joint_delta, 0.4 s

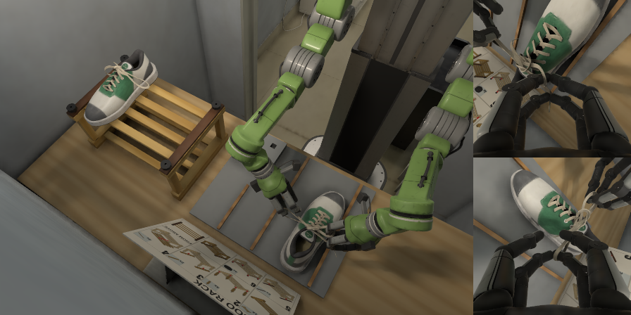R joints 0 -12 74 37 77 -118 0, 526 -47 118, 2 59 -80, 70 56 43, 23, tips 18 -20 147, 18 19 147, -18 7 145, -18 -5 142. L joints -1 -13 63 60 62 -119 -15, 549 101 119, 21 -37 -91, -44 79 -42, 0, tips 18 2 143, 18 -9 144, -18 -8 144, -18 3 141. Torso joints 755. Base. Camera 880 50 1024, -39 -30 -87, -55 84 -4

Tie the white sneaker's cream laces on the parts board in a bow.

R504500478525521490383501t500500500i500500500m500490495r500506497 L492457513538448542574500t500496498i500511495m500513494r500491495 B500500500
